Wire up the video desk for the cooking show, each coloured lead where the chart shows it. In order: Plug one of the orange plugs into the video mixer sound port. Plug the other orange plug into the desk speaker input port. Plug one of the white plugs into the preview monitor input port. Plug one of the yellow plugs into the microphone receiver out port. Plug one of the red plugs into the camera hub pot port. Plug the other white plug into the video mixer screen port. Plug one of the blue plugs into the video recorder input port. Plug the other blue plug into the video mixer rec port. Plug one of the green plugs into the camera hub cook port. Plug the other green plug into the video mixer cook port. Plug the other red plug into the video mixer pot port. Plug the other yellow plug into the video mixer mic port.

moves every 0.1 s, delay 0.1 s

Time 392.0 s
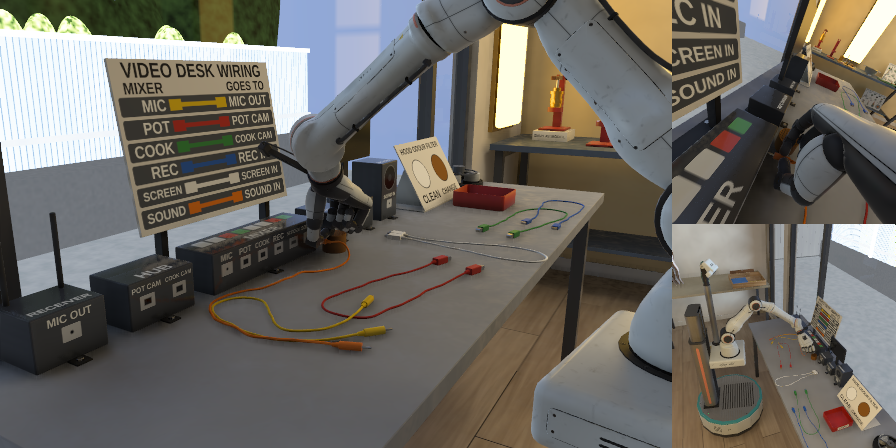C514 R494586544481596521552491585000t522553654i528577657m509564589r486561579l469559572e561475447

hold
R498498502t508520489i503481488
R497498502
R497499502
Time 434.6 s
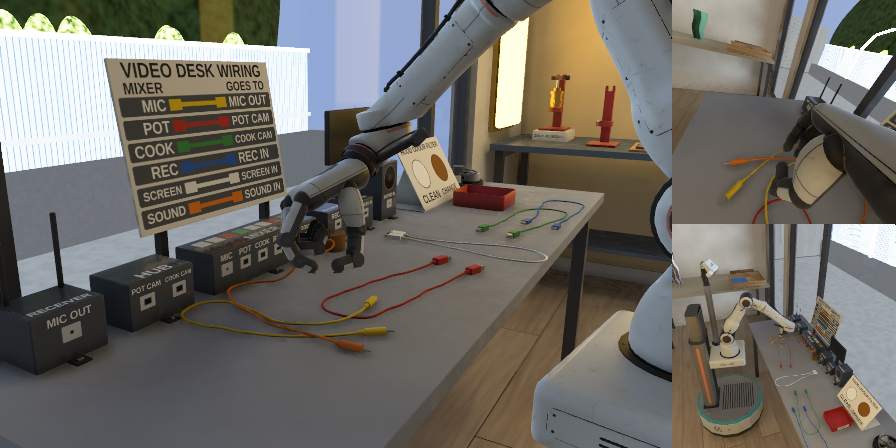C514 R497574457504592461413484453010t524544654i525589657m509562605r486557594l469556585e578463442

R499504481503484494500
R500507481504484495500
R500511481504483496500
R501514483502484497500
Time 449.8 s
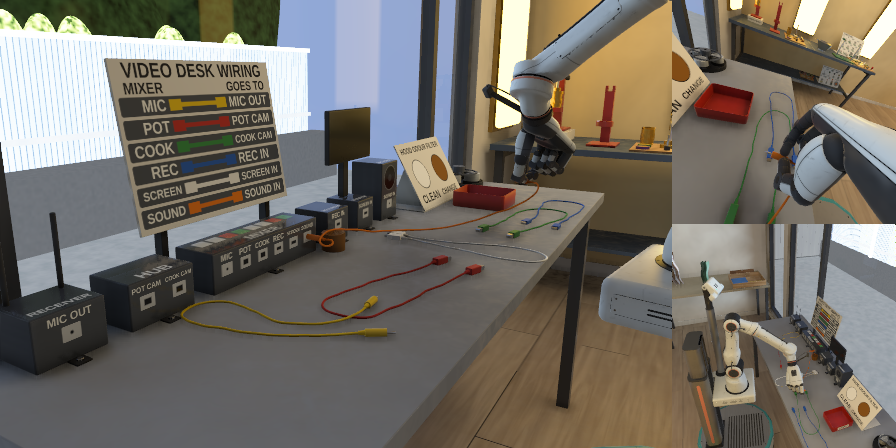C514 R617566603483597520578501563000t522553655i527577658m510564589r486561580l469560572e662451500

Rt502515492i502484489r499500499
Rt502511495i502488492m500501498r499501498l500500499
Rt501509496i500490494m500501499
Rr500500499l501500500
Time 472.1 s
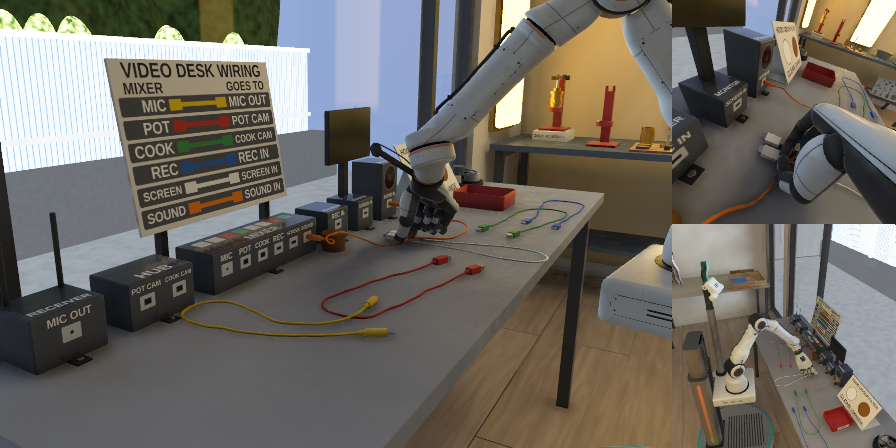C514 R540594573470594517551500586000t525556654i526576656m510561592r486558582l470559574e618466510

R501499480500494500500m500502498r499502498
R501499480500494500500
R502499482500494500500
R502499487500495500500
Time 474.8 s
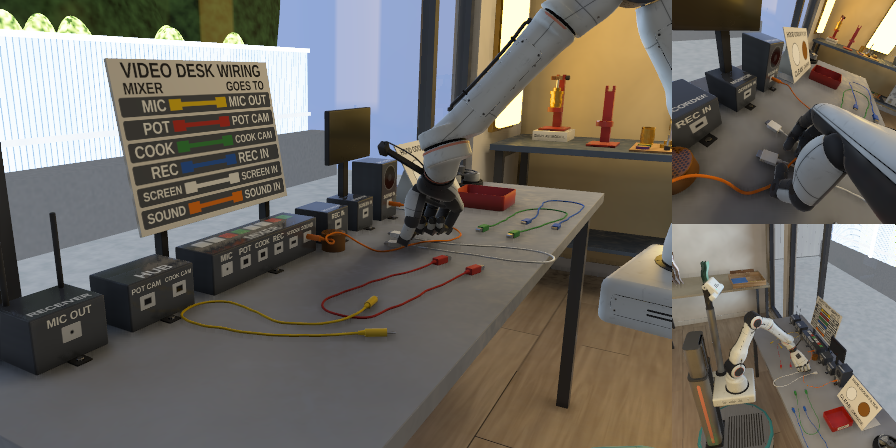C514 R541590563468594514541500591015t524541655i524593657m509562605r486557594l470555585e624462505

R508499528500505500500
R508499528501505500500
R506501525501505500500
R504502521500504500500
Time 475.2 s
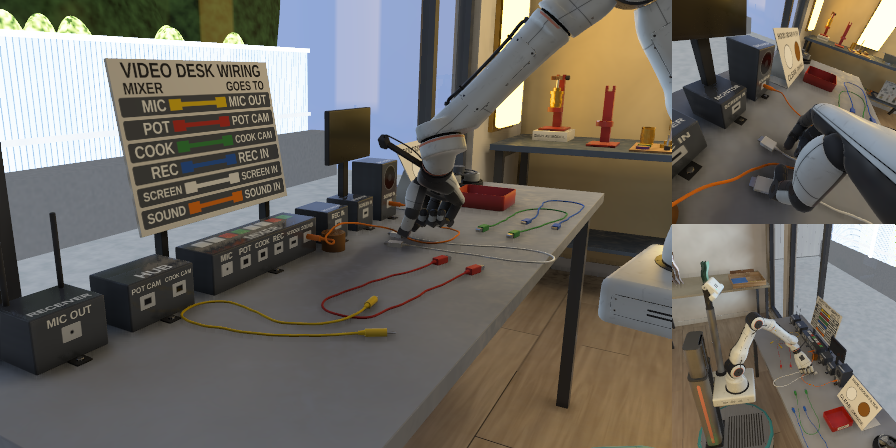C514 R544589574470594516547500588017t524540655i524594657m509562605r486557594l470555585e624463509

R502505515500503500500
R499506508501502500500
R499503503
hold
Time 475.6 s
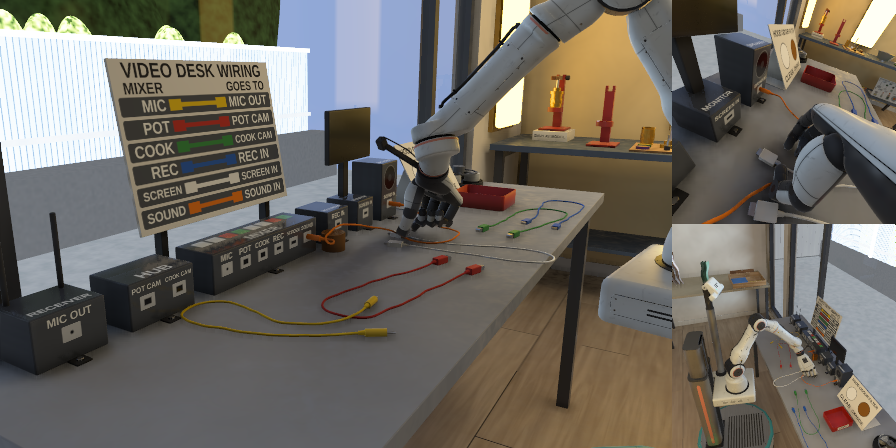C514 R544592581471594517551500586017t524540655i524594657m509562605r486557594l470555585e621465512

R501499500
hold
R500499500500501500500
R496501501500505500500
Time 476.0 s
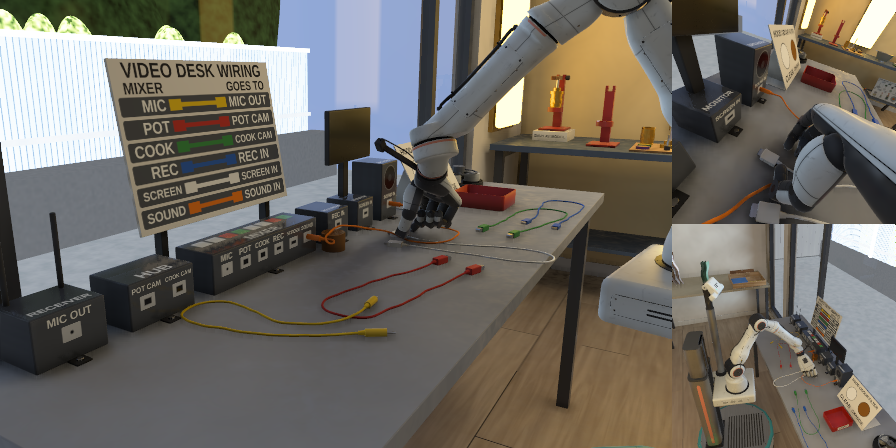C514 R544592581471594518552500586017t524540655i524594657m509562605r486557594l470555585e620465512

R491503502500508501500
R491504503500507501500
R493504503500504500500
R496504502
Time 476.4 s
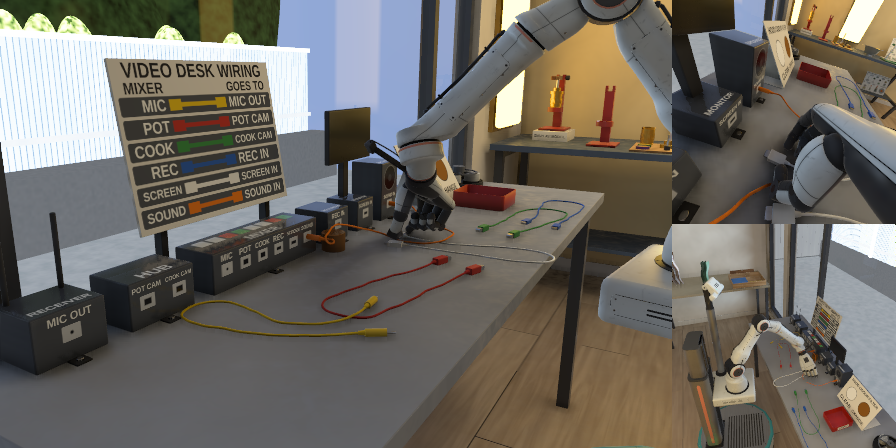C514 R540593583472594521560500580017t524540655i524594657m509562605r486557594l470555585e616468513

R499503501
hold
hold
Rt500505500i500497500
Rt500507500i500495500
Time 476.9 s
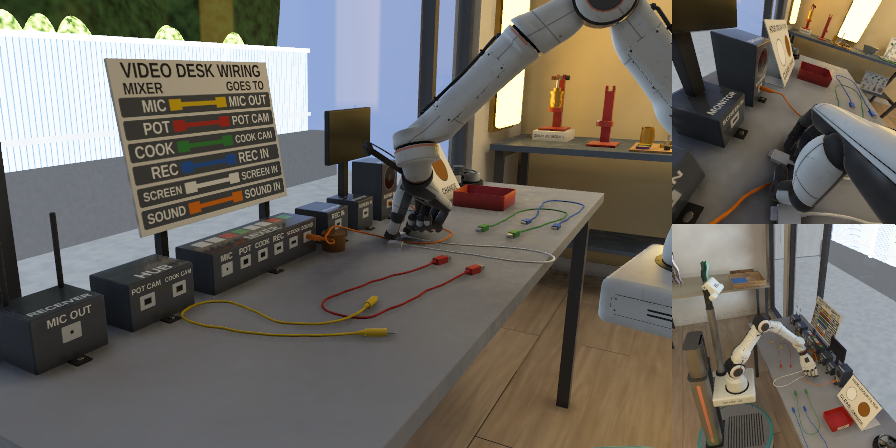C514 R539594583472594521560500580017t524540654i524593656m509562605r486557594l470555585e614470514

hold
Rt500502500i501495500
Ri501495500
Rt500501500
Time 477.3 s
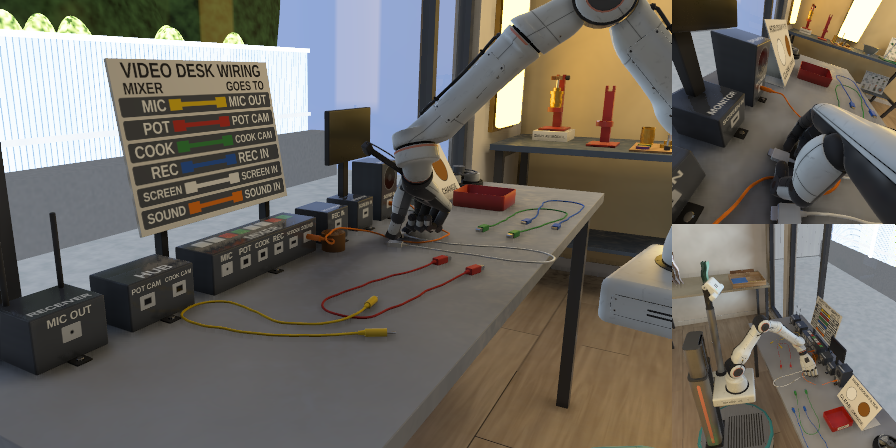C514 R539594583472594521560500580009t525546654i525589656m509562605r486557594l470555585e614470514

Rt500502501i500499501
Rt500503499i500496498m500500499r500500499l500500499
Rt501510496i502489495m500500496r500500496l501501497
Rt501517492i503483491m500499495l501501496
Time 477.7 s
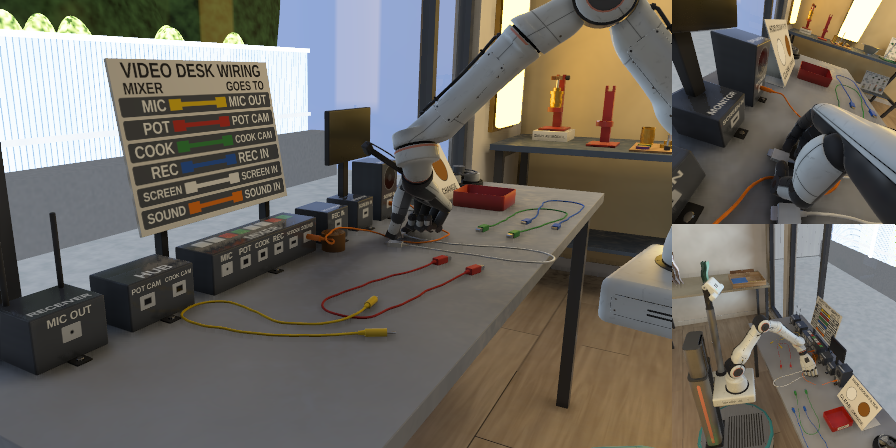C514 R539594583472594521560500580007t525546654i525586657m509562605r486557594l470555585e614470514

Rt501517493i503483492m500500495r500500496l501501496
Rm500500495r500500496l501501496
Rm500500496r500500496
Rt502518492i504483491m500500496r500501496l500501497
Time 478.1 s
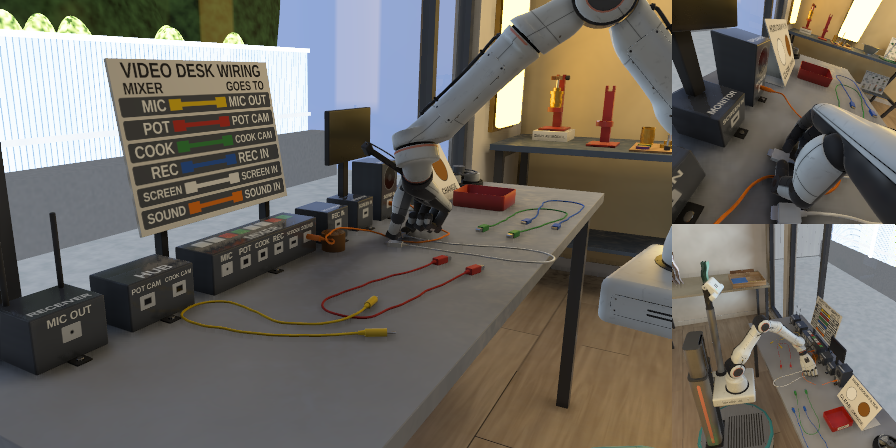C514 R539594583472594521560500580005t525547654i525584656m509562599r486557589l470557579e614470514

Rm500500496r500501496l500501497
R501500500
R501494501500496501500i501482491m500500496r500501496l500501497
R500486503501492502500
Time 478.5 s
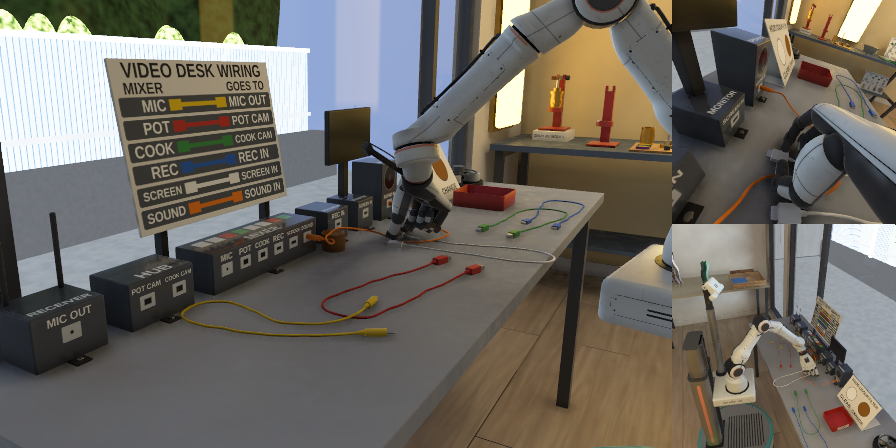C514 R539594583472594521560500580004t525548654i529584656m509562594r486557584l470558576e614470514

R499479509502487503500t501516493i500484491m500501497r499501497l500501497
R498478515502484504500t502518492i501482490m500502498r499502498
R498484519501484504500
R499490520501486503500r500502499
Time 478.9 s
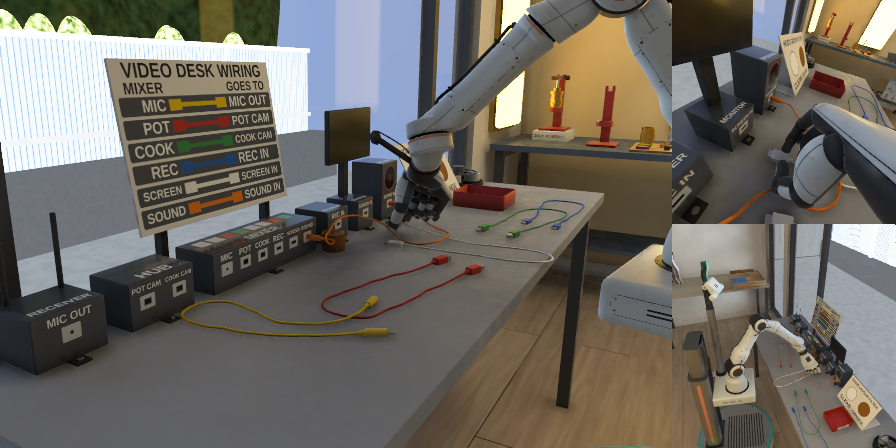C514 R538587586466592517545500589005t524547654i525584657m509563590r486559580l469559572e622465514

R499494517501489503500r500502499
R500495511501493503500
R500497505
R501498501501499501500
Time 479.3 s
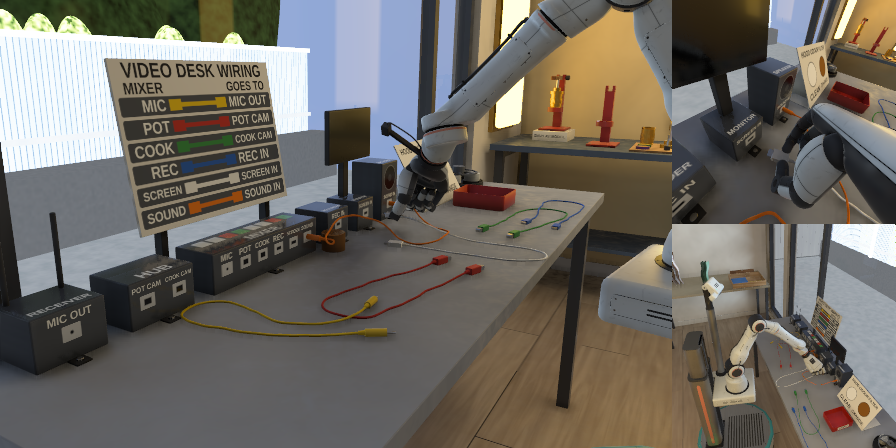C514 R537585593460591511529501596005t524548654i525584657m509564589r486561579l469559572e626463516

R501499500501500500500t502517493i503483491
Rt502512495i503488494m500500499r499501499l500501500
Rt501509497i502491496
R500499500500501500500
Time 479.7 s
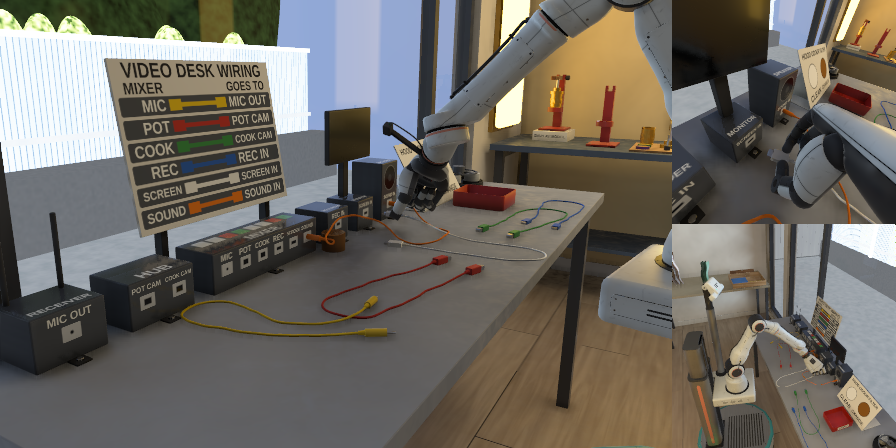C514 R537584593459591512528500596005t524547654i525584657m509564589r486561579l469559572e627463516

R496499501500505499500
R492499502500510498500l501499500
R489501503499514497500t501510496i501490495
R488501503499516496500t502512495i502488494
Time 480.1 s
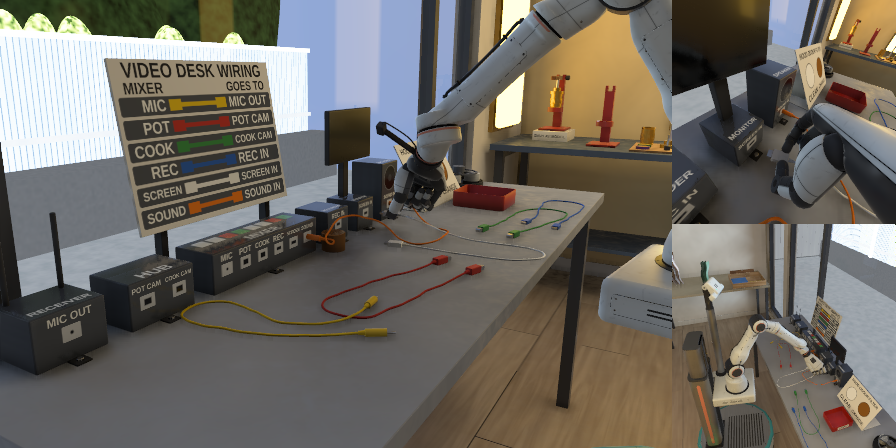C514 R535584594462591515536500593006t524547655i526584657m509564588r485562579l468560572e623465516

R487501503499516496500t502514494i503487493m500500501
R488501503499514497500t502516493i503485492
R490501504500510498500t502517492i503483491
R493500504500506499500t502519492i502481490
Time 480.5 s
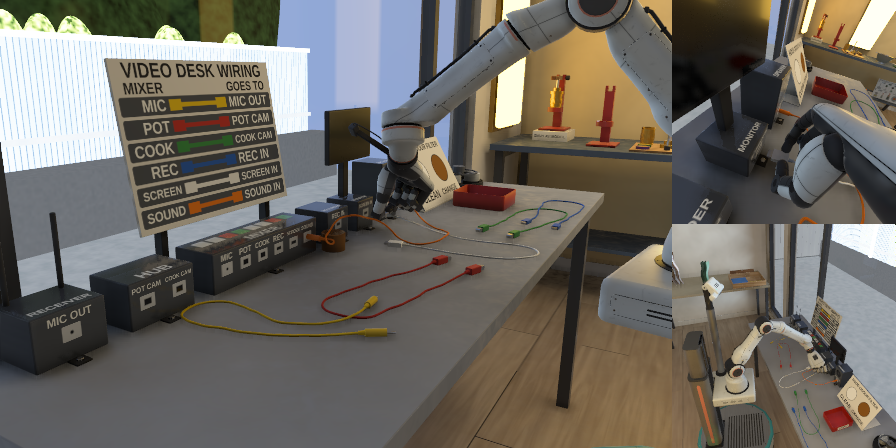C514 R529585596471593521556499583005t524548654i526584657m509564589r485562579l469559572e612472518

R496499502
R499499501500500500500
Rt502517492i503483491m500500499
R501499500t502512494i503487493
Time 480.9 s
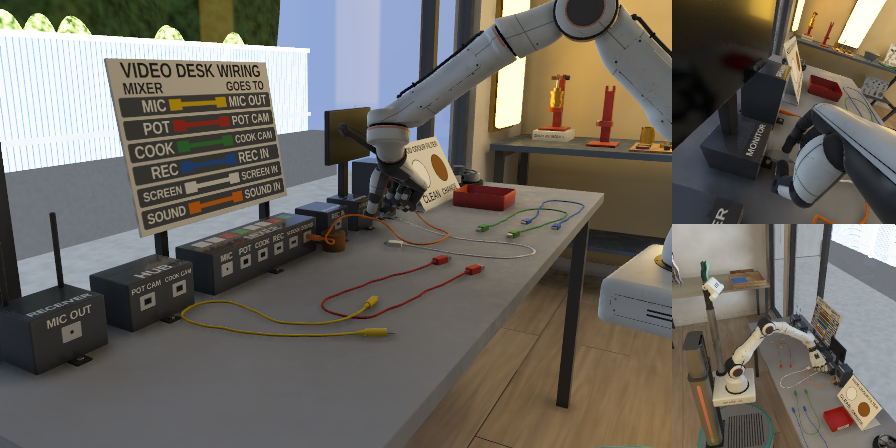C514 R527585597473594522561498579005t524548655i525584657m509564589r485562579l469559572e609475519

Rt501508496i502491495
R500499501
R499499502
R498499502
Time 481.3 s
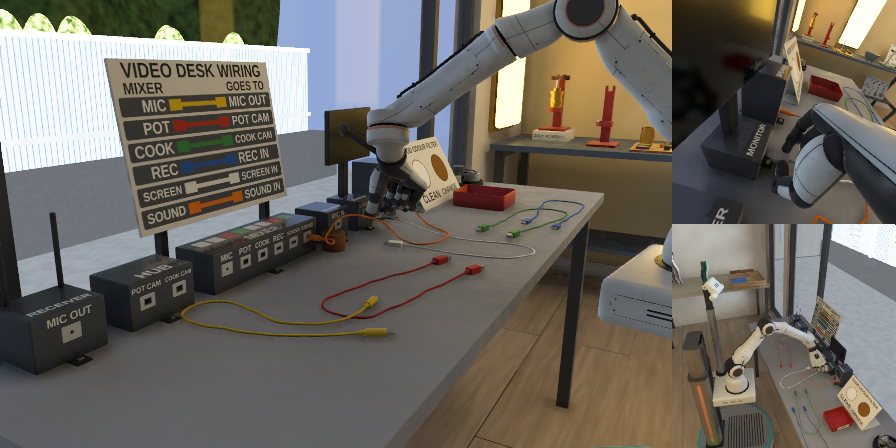C514 R527585597473594522560498580006t524547654i526584657m509564588r485562579l469559572e609476519

hold
R499499501
R499499501
R498499502
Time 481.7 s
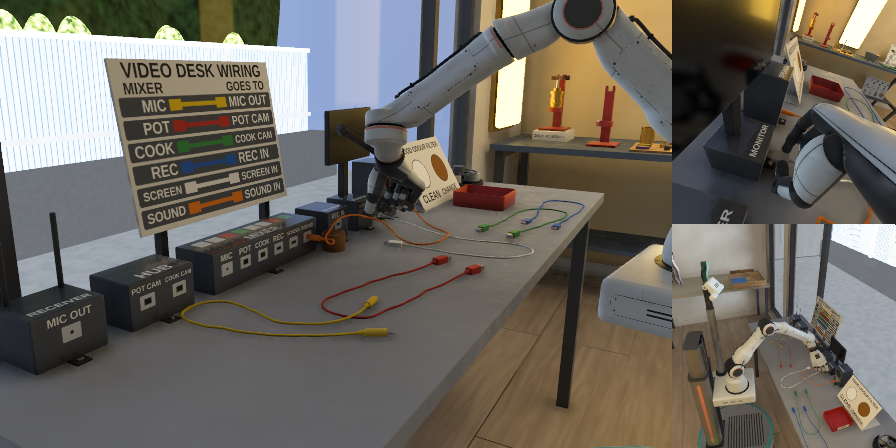C514 R526585598473594522560498580006t524547654i526584657m509564588r485562579l469559572e608476520

hold
R499499501t502510496i502490495m500500501
Rt502512496i502488495
Rt502514495i502487494
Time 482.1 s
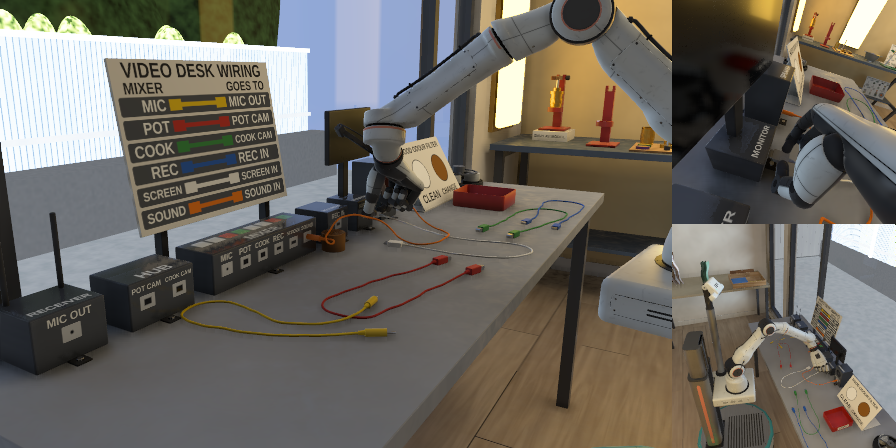C514 R526585598473594522561498580006t524547654i526584657m509564588r485562579l469559572e608477520

Rt503515493i503485492
Rt503518492i504482490
R498499501t503519492i504481490
R497498502
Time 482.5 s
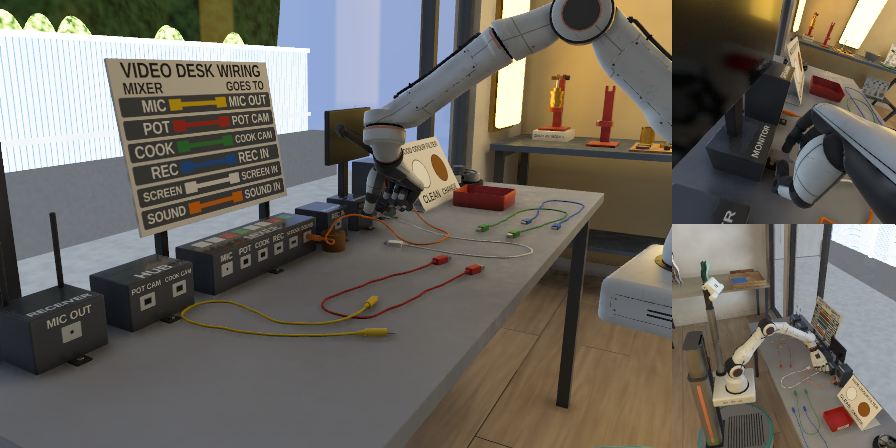C514 R526585598473594522561498580005t524548654i526584657m509564589r485562579l469559572e608477520

R496498502500499500500t503518492
R495499502
R494499502
R494499502
